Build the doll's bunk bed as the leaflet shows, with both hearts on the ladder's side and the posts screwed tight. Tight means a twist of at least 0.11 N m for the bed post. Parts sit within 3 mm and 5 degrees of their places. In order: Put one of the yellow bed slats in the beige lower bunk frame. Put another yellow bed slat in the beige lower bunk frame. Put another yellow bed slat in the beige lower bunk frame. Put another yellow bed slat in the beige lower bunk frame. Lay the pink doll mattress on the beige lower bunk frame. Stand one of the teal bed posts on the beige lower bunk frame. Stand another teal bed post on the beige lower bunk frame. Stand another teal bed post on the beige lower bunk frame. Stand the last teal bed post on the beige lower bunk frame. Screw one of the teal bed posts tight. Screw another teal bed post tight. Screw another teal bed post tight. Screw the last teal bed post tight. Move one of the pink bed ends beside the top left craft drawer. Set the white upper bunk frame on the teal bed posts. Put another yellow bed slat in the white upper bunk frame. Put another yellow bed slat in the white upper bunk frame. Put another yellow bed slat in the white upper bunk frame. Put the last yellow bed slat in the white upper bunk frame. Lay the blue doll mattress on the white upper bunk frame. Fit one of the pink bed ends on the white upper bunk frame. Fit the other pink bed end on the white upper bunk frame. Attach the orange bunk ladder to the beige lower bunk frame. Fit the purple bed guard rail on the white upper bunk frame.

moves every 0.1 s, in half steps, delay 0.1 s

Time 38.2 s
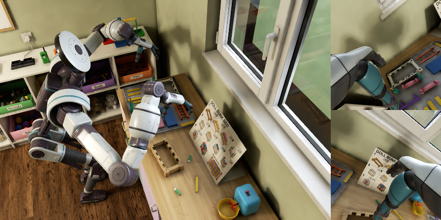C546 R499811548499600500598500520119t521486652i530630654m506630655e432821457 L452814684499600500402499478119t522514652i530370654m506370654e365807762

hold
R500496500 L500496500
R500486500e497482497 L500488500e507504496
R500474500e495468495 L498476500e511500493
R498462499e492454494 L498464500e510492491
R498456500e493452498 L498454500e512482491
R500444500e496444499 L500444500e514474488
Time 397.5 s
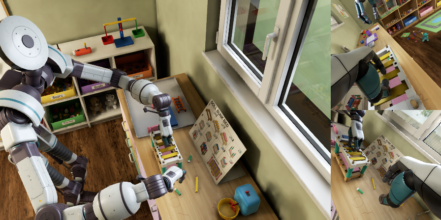C546 R492825442508599512563486577039t522528653i533588654m509588654e368800393 L481855531497600491469508595007t524462633i527424636m509445579e403821642

Lt500507501
hold
Lt500506501
L499496502
L499480502
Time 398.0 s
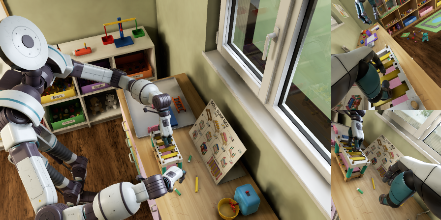C546 R492825442508599512563486577039t522528653i533588654m509588654e368800393 L481855531497600491469508595014t524467632i526420636m509445579e403821642

L500462502t500503500
L502448500t500498500i500499499m500501504
L500452500t500495499m500500507
L500466498t500495500m500500507
L500480500m500500508
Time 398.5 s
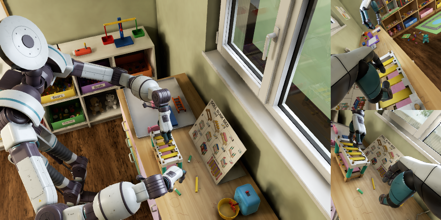C546 R493825442508599512563486577039t522528653i533588654m509588654e368800393 L481845531497599490469508595014t524467633i526419635m509445584e405818643

Lm500500506
Lt500499500m500501505
Lm500500503
hold
Li500500501
Lt501503505i499495507m500500505
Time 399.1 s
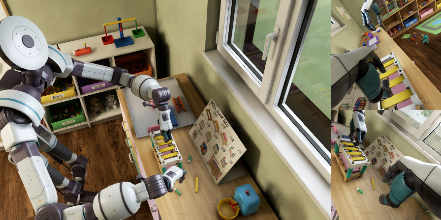C546 R493825442508599512563486577039t522528653i533588654m509588654e368800393 L481843531497599490469508595012t524464633i526419635m509446593e406817643

Lt500516516i500480518m499498525
Lt500533520i502463518m498472550
Lt499539514i505460510m500434554
Lt499531504i506476502m501436535
Lt498517499i506492500m503451511
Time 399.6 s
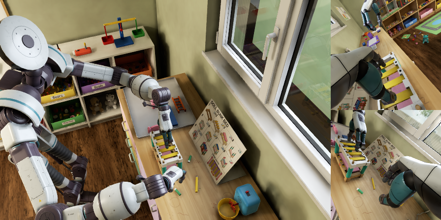C546 R493825442508599512563486577039t522528653i533588654m509588654e368800393 L481844531497599490469508595090t524501654i528377655m507404651e406817643

Lt498509498i504496499m501478500
hold
hold
Lm500499500
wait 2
L501496522500488500500t500493501i500502500m500502500
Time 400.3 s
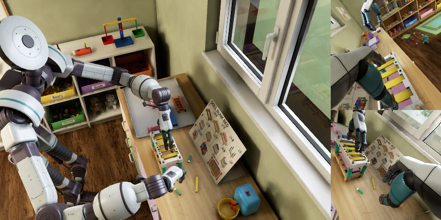C546 R493825442508599512563486577039t522528653i533588654m509588654e368800393 L481844531497599490469508595119t521514652i533370654m509370654e406817643

L504492549502476500500t500490501i500505501m500506500
L507494579502462500500t500488501i500508501m500509500
L504496594502454500500t500489500i501509500m500511500
L505504606504446499500t500489500i501510500m500511500
L506504608504444499500t500494500i500510500m500511500
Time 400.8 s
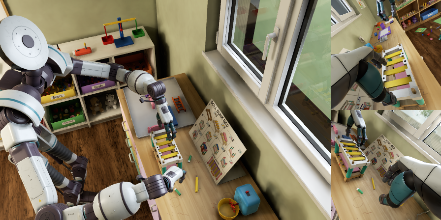C546 R493825442508599512563485577039t522528653i533588654m509588654e368800393 L482842547500600491444507583098t522499653i534381655m509380654e398817654

L506516608504446499500t500495500i500501500m500501500
L505526604504448499500t500493500i500503500m500502500e442496557
L506540601504448501500t500499500i500501500m500502500
L505548598504448501500i500505500m500505500
L505556598504450501500t500501500i500501500m500501500
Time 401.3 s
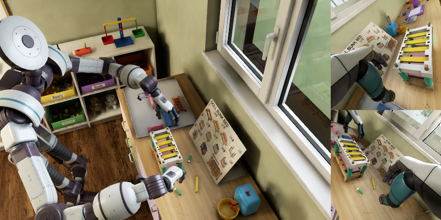C546 R493825442508599512563485577039t522528653i533588654m509588654e368800393 L484848573503600495413505549083t522491653i534387655m509388654e384817669

L505558596504450501500t500495500i500502500m500501500
L505558596504450501500t500501500i500502500m500502500
L505560596504450501500
L507560597504450501500
L507560597504452501500t500501500e466514506
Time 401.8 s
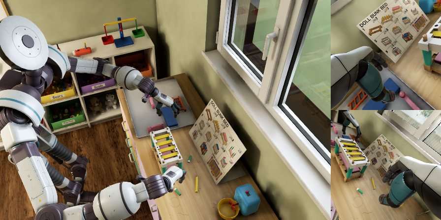C546 R493825442508599512563485577039t522528653i533588654m509588654e368800393 L485862597503600498400504508081t522492653i534391655m509391654e370820674

L507556589502456501500e474512504
L507548579502460501500
L506536558502470501500
L503524538502480501500
L502512518502490501500
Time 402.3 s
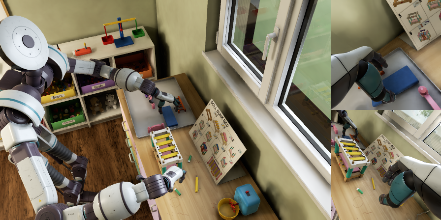C546 R493825442508599512563486577039t522528653i533588654m509588654e368801393 L486873617503600500403503475081t522493653i534391655m509391654e364824675

L499506506
L500502500
hold
hold
L500520500
L500540500500500502500
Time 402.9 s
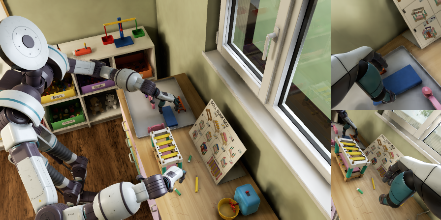C546 R493825442508599512563486577039t522528653i533588654m509588654e368801393 L486874618502600501404502472081t522493653i534391655m509391654e364825675

L500554500501500504500
L502548500
L502538500
L500524498
hold
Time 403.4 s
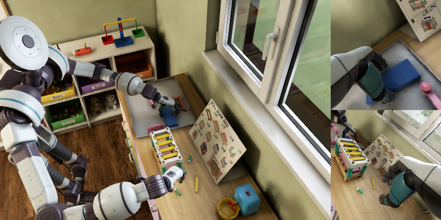C546 R493825442508599512563486577039t522528653i533588654m509588654e368801393 L486884618500600501404500472081t522493653i534391655m509391654e363828672

hold
L500500500
hold
L500500500500500502500
L500500500
hold
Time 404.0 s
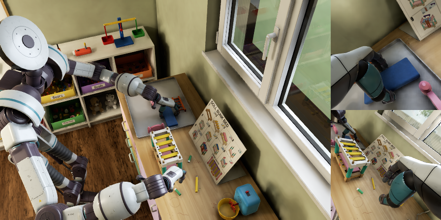C546 R493825442508599512563486577039t522528653i533588654m509588654e368801393 L486886618500600502404500472081t522493653i534391655m509391654e363828671

Lt500496500i500503500m500503500
Lt500494500i500505500m500505500
Li500505500
Lt500495500i500505500m500505500
Lt499500500i500505500m500505500
